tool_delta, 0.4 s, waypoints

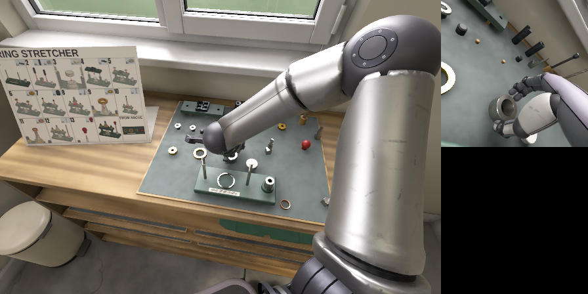R 33 510 381, 0 100 -1, 50 0 87, 45, tips 13 10 105, 20 69 106, 5 68 105, -9 34 56. Base. Head -20 51. Camera 1348, 0 78 62, 100 0 0

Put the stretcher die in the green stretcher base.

R499500507500500500488t499504500i500493500m500493500r500500500 B500500500
